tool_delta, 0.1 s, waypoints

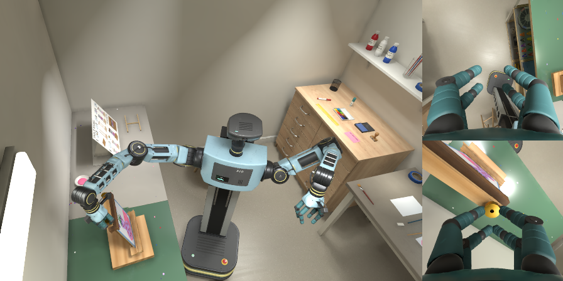R -331 1178 615, 20 98 2, 85 -17 -49, 20, tips 18 -19 130, 19 17 130, -19 6 127, -19 -6 127. L 535 1038 620, -5 95 -30, -99 -9 -11, 36, tips 19 26 131, 19 -26 131, -19 -26 131, -19 26 131. Base. Camera 1589, 8 70 71, 99 -12 0

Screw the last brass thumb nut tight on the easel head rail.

R506487501508501595486t500512496i500482493m500493498r500507498 L501500500499500500501t500500500i500499500m500500500r500501499 B500500500
